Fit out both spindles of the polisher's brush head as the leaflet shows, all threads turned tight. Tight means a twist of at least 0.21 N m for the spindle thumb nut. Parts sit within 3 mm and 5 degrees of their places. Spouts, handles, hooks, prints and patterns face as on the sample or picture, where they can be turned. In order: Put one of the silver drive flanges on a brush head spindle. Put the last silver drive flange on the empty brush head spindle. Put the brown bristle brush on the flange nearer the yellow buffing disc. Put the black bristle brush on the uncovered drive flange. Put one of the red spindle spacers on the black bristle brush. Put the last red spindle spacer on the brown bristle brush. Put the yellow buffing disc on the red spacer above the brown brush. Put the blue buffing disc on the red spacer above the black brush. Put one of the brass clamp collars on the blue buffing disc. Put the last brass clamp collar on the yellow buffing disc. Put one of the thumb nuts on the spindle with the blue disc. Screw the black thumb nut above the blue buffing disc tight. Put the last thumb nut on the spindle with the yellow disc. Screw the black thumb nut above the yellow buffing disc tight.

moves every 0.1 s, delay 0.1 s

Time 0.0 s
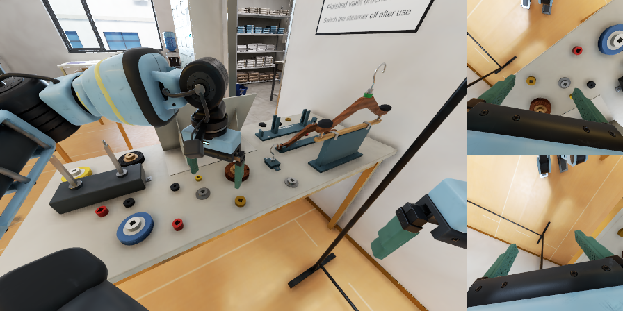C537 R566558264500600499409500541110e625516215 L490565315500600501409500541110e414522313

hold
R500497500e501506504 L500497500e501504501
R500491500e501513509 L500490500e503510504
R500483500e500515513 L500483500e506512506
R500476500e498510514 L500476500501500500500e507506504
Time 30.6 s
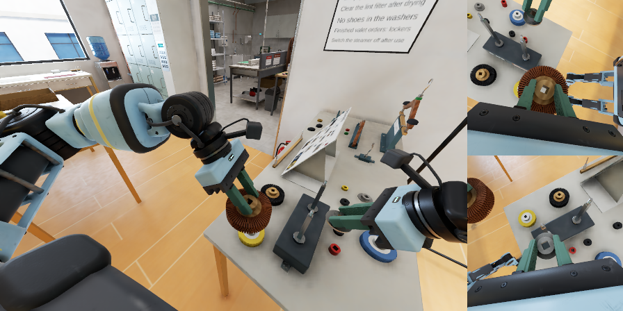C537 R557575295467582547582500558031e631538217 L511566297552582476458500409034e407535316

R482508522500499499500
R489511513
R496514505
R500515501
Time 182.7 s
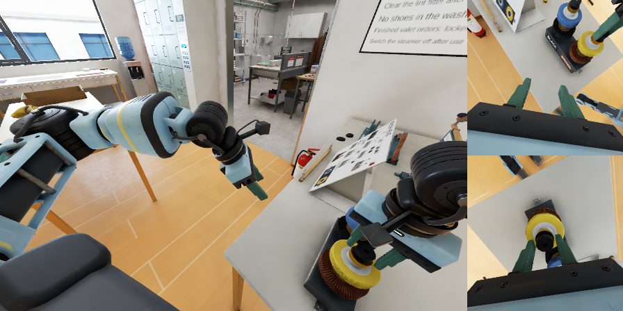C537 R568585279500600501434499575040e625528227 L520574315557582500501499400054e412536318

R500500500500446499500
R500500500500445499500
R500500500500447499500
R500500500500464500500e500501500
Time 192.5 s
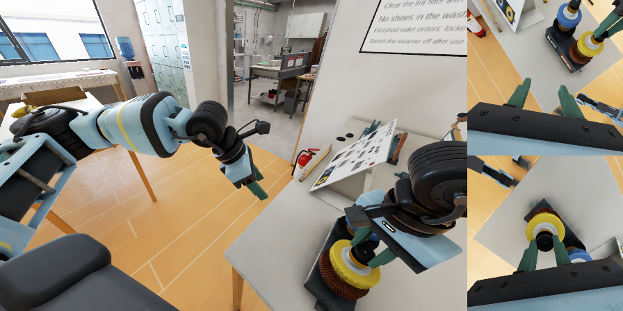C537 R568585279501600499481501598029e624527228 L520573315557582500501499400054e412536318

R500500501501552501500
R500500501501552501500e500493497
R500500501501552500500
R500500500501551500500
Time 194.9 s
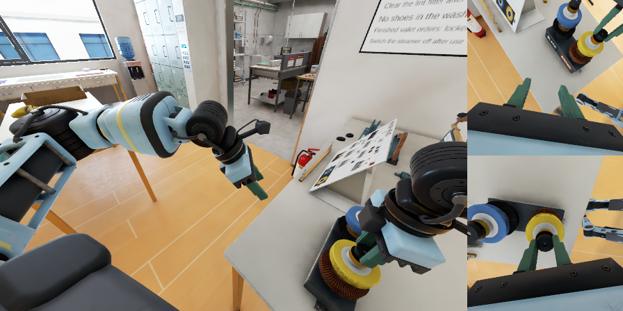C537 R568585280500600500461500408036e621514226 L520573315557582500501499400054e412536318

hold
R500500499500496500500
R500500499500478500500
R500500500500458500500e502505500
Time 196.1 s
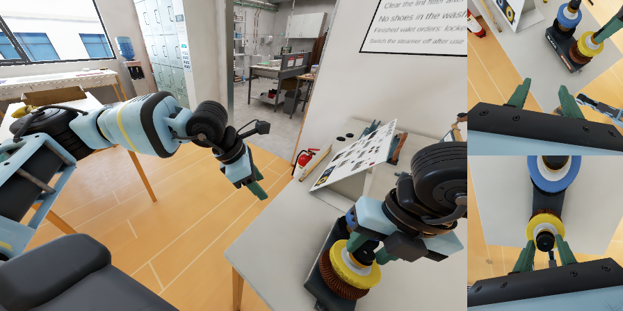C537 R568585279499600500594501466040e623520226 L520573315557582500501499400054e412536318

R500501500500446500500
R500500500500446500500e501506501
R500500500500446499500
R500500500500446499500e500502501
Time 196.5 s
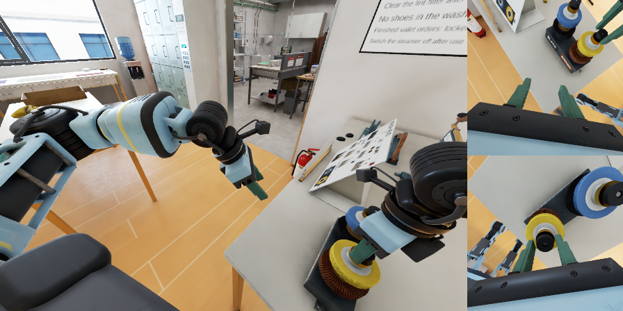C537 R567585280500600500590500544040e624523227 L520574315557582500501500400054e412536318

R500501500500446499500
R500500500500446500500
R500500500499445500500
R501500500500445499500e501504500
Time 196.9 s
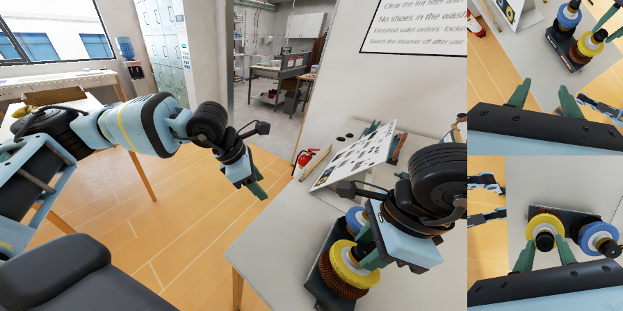C537 R568586280500600500530500595040e624526227 L520574315557582500501499400054e412536318

R500500500500446499500
R500500500500446500500
R500500500500446500500e501505501
R500500500500446499500
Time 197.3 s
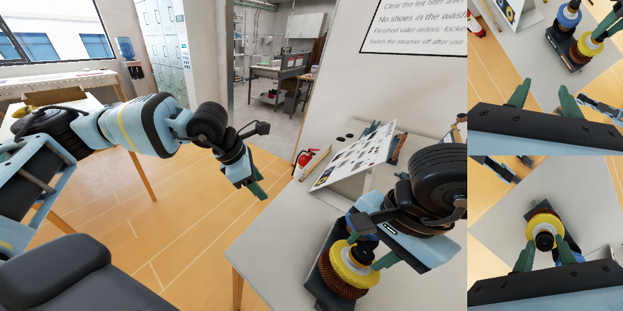C537 R568586280500600500452499588040e625528228 L521574315557582500501499400054e412536318

R500500500500446499500
R500500500500445499500e500504501
R500500500499446500500
R500500500499449500500
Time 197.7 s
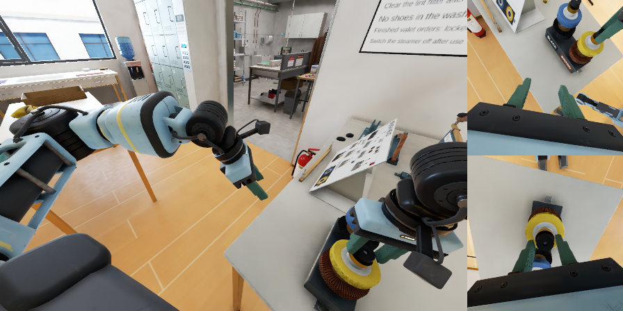C537 R568585279500600501403500526040e625530227 L520573315557582500501499400054e412536318

R500500500500468500500e500501500
hold
R500500500500498499500
R500500500500500500480
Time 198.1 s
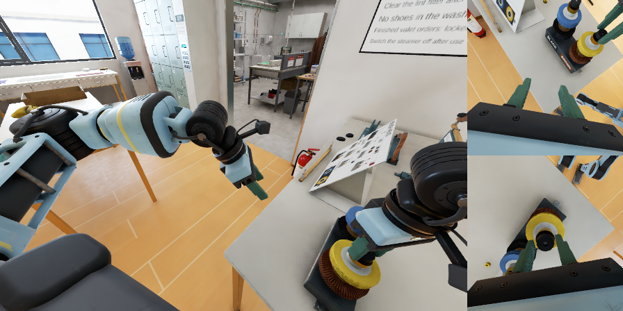C537 R568585280500600500401500488040e625531227 L520573315557582500501500400054e412536318

hold
R500500500
hold
R500500500500504500500
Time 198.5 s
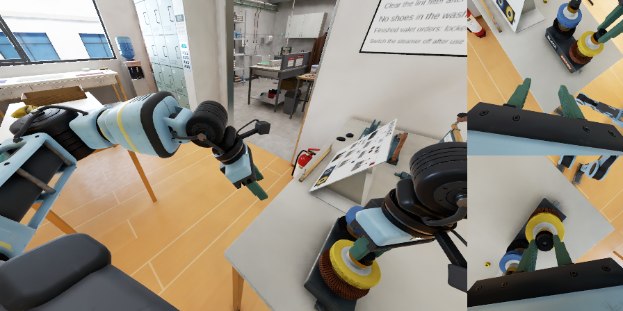C537 R568585279500600500401500488031e625531228 L520573315557582500501499400054e412536318

R500500500500522500500
R500500500500542500500
R500500500500552500500e499493500
R500500500500554501500
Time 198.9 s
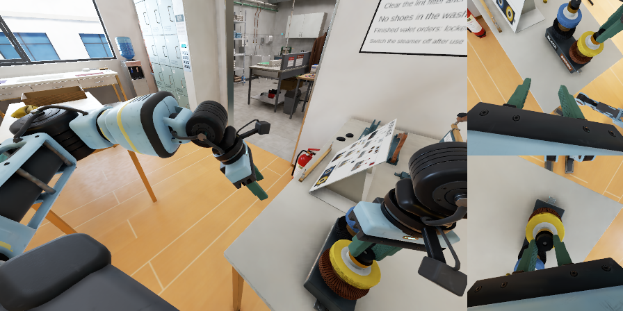C537 R568585280500600500402500519031e625530228 L520573315557582500501499400054e412536318

R500500500500554501500
R500500500501554501500
R500500500501555501500e499494500
R499500500501555501500
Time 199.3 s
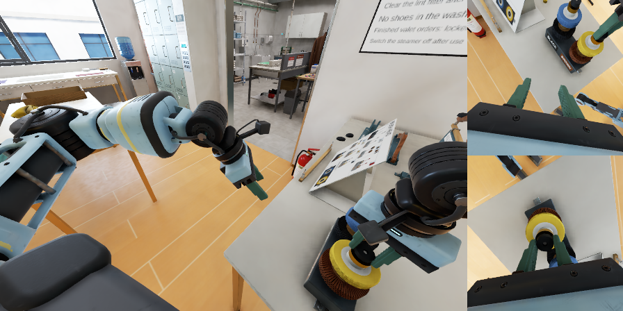C537 R568585279500600500446500584031e625528228 L520573315557582500501499400054e412536318

R499500500501554501500
R499500500501554501500e499493498
R499500500501554501500
R499500501500554500500
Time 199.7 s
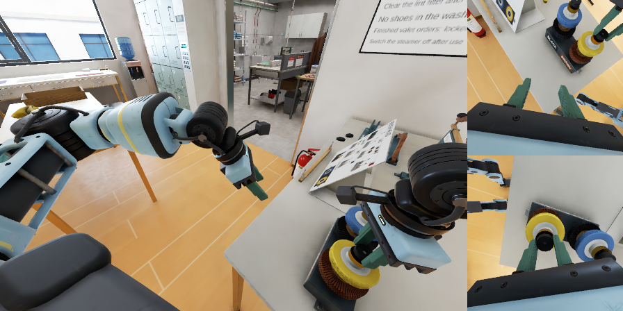C537 R568586279500600500533500594031e624526227 L520574315557582500501499400054e412536318

R499500501500554500500
R499500501501555501500e498492499
R499500501501555501500
R500500501501554501500
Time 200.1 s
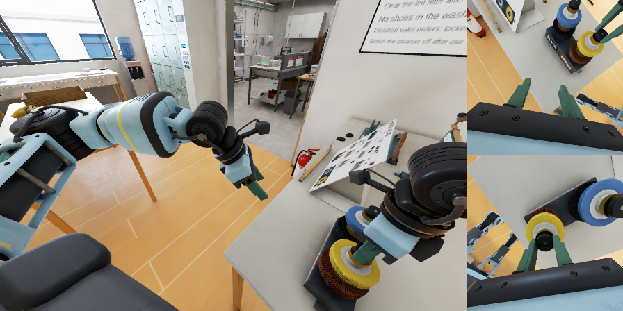C537 R568586279500600500591500542031e624523227 L520573315557582500501500400054e412536318

R500500501500554501500
R500500501500554501500e498493499
R500500501501555501500
R500500501501555500500
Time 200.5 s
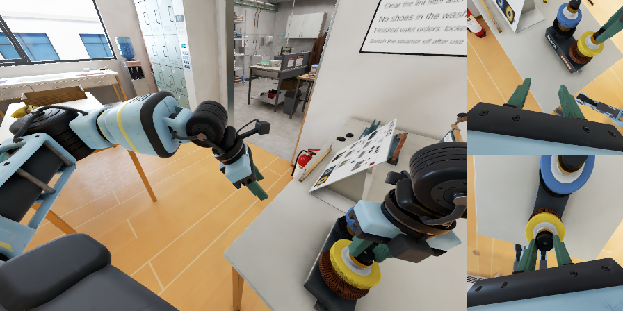C537 R567585279500600499593500464031e623521227 L520573315557582500501499400054e412536318

R500500501501554501500e498491498
R500500501500554501500
R500500501500554501500
R500500501501555500500
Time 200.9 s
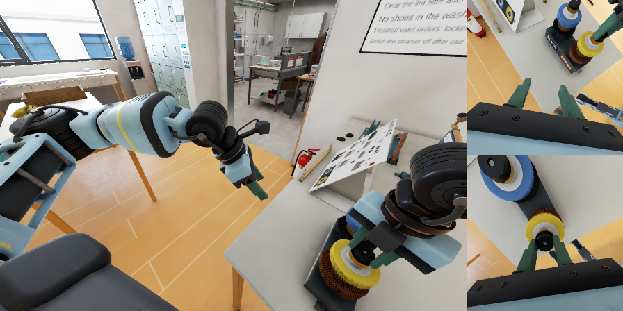C537 R567586279499600500538500408031e622517226 L520573315557582500501500400054e412536318

R500500501500555500500e497490499
R500500501500551500500
R500500501501532500500
hold
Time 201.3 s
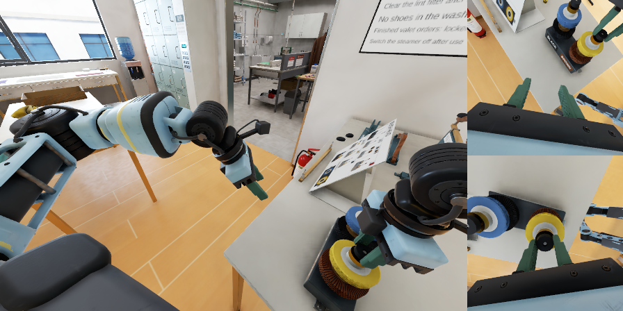C537 R567586280500600500465500406031e621514226 L520574315557582500501500400054e412536318

hold
hold
R500500500500500500510
R500500500500500500509
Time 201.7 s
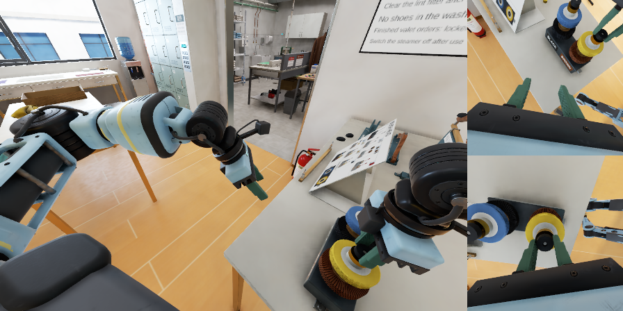C537 R567586280500600500461500408033e621514226 L520574315557582500501499400054e412536318

R500500500
hold
R500500500501488500500
R500500500500467500500
R501500500500451500500
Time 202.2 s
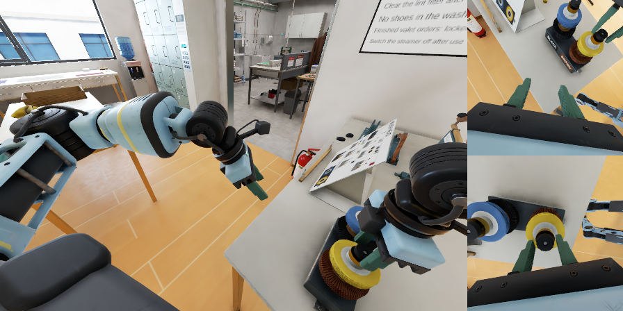C537 R567586280500600500467500405040e621514226 L520574315557582500501499400054e412536318

R501500500500446499500e502505500
R500500500500446499500
R499500500500446499500
R500500500500446500500
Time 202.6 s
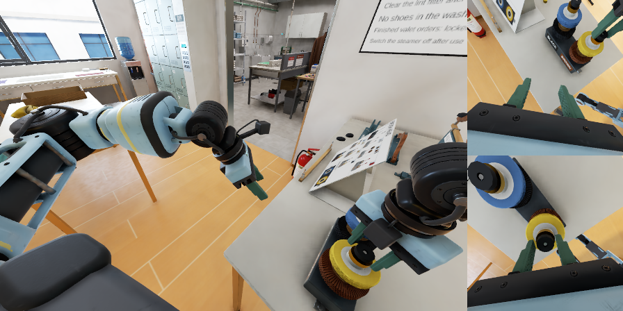C537 R567586279500600500541500409040e622517226 L520573315557582500501499400054e412536318

R500500500500446500500e502506500
R500500500500446499500
R500500500500445499500
R500500500500445500500e502506500
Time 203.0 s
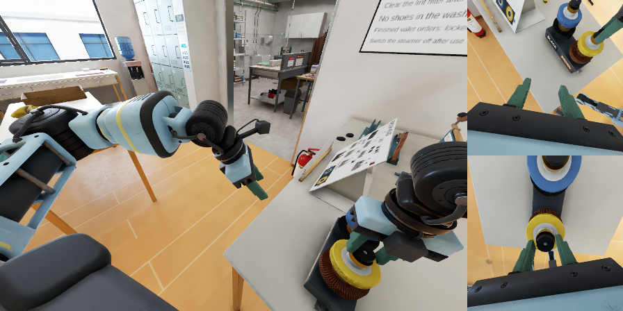C537 R567585279499600500590501457040e623520226 L520573315557582500501499400054e412536318

R501500500500446500500
R500500500500446499500
R500501500500446499500e501505501
R500500500500446500500
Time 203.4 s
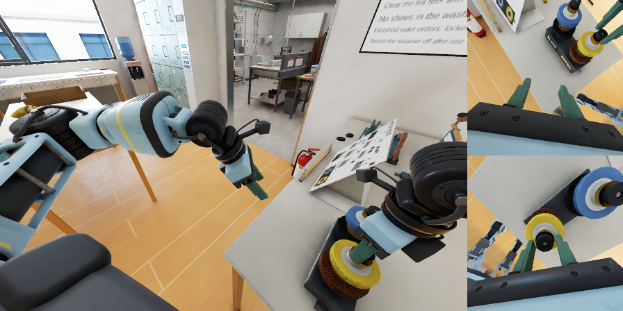C537 R567585279500600500589500545040e624523227 L520573315557582500501500400054e412536318

R500500500500446500500
R500500500500446499500e501506501
R500500500500446499500
R500500500500446499500e500503501
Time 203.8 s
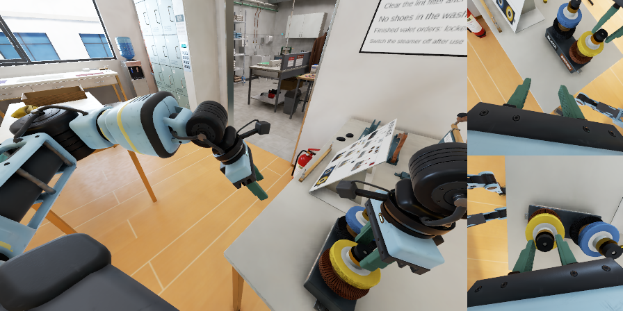C537 R567586279500600500530500595040e624526227 L520573315557582500501499400054e412536318

R500500500499445500500
R500500500499445500500
R500501500500446500500e501504500
R500500500500446499500
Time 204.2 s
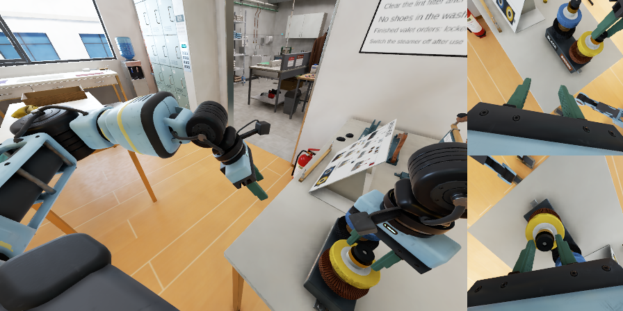C537 R567586280500600500451500587040e625529228 L520574315557582500501499400054e412536318

R500500500500446499500
R500500500500446499500e501504500
R500500500500446500500
R500500500500457500500
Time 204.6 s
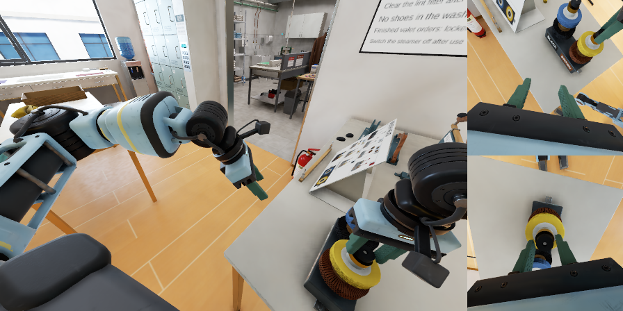C537 R568586280500600500403500526040e625530228 L520573315557582500501499400054e412536318

R500501500500479500500
R500500500
hold
R500500500500500500480
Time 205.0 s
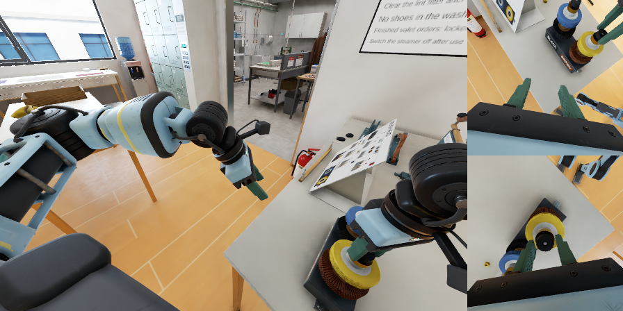C537 R568586280500600501401500487040e625532228 L520574315557582500501499400054e412536318

hold
hold
hold
R500500500500512500500
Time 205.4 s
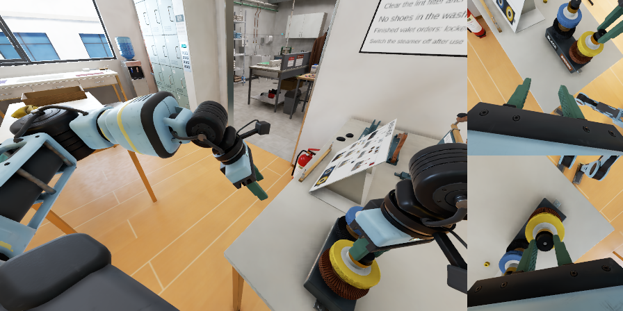C537 R568586280500600501401500487031e625532228 L520574315557582500501499400054e412536318

R500500500500534500500e500494499
R500500500500549500500
R500500500500554501500
R500500500500555501500e499495500
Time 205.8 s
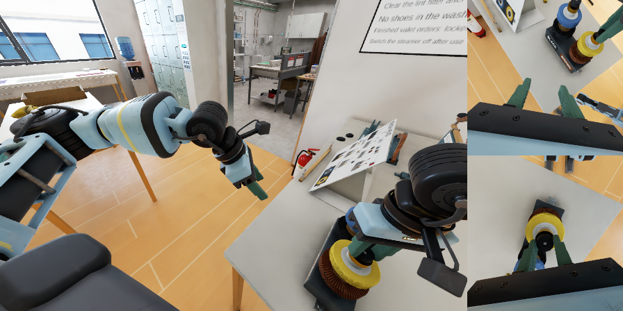C537 R568586280500600500404500529031e625530228 L520574315557582500501499400054e412536318

R500500500500555501500
R500500500500555501500
R500500500501555501500e499495499
R500500500501555501500
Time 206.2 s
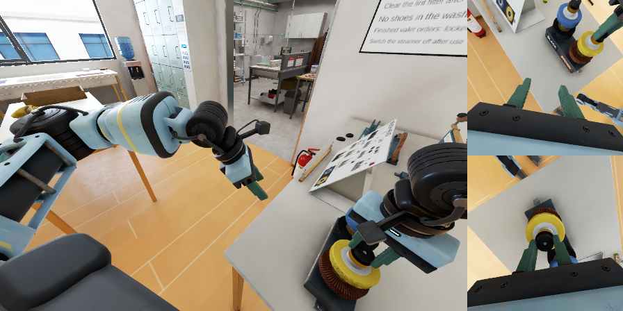C537 R568586279500600500446500584031e625528228 L520574315557582500501499400054e412536318

R499500500501555501500e499494498
R499500500501555501500
R499500501501555500500
R500500501501555501500e498492499
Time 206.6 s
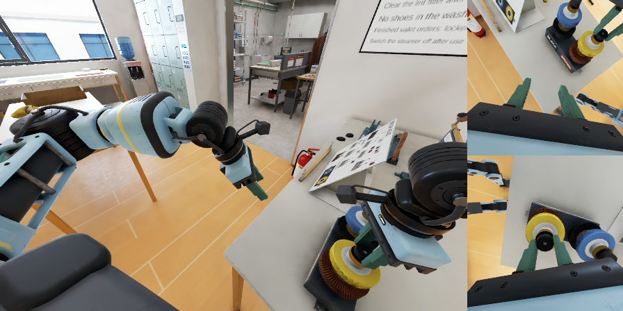C537 R568585279500600499534500594031e624525227 L520573315557582500501499400054e412536318

R500500501501555501500
R500500501501555500500
R500500501500555500500
R500500501500555500500e498494500
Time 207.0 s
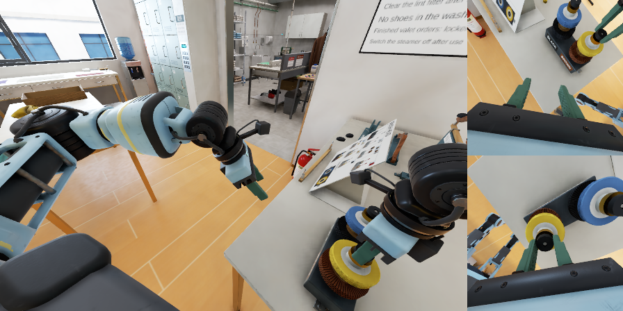C537 R568586279500600500592500539031e624524227 L520574315557582500501500400054e412536318

R500500501501555501500
R500500501501555501500e498491498
R500500501500555501500
R500500501500547501500
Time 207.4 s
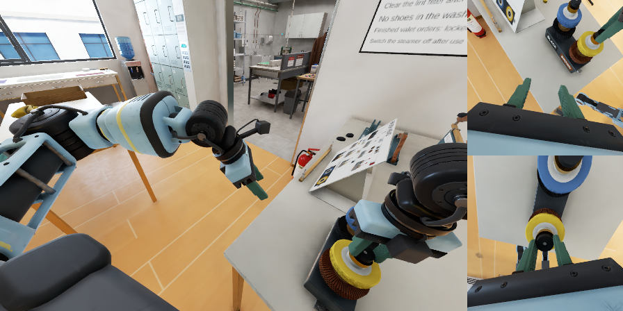C537 R568586279500600500595500470031e623520226 L520573315557582500501499400054e412536318

R500500501500533500500
R500500501500524500500
R500500500500521500500
R499500500500515501500
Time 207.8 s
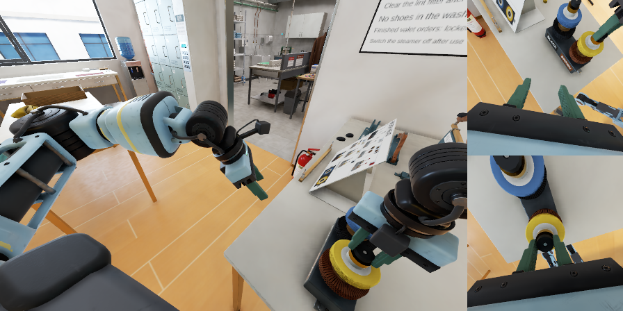C537 R568586279500600500558500419030e623519227 L520573315557582500501499400054e412536318

R499500500500507500500
hold
hold
R499500500500506501500
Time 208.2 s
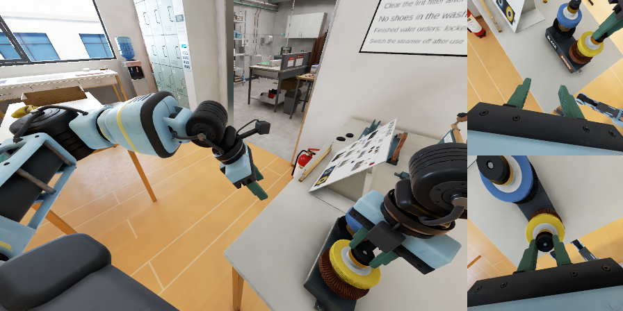C537 R568586279500600500546500411029e623519226 L520573315557582500501499400054e412536318

R499500500500513501500e499496499
R499500500501516500500
R499500500501515500500
R499500500500509501500
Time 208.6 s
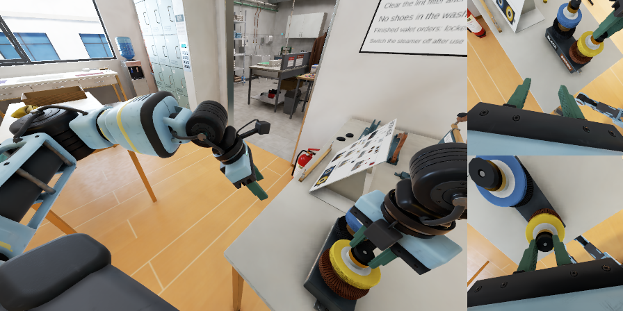C537 R568586279500600500535500406029e622517226 L520573315557582500501499400054e412536318

R499500500500504501500
hold
hold
R499500500500501500519
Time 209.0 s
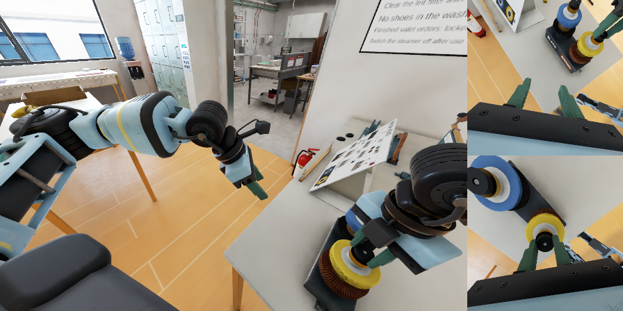C537 R568586279500600500525500403029e622517226 L520573315557582500501499400054e412536318

hold
hold
R501500500
R501497500
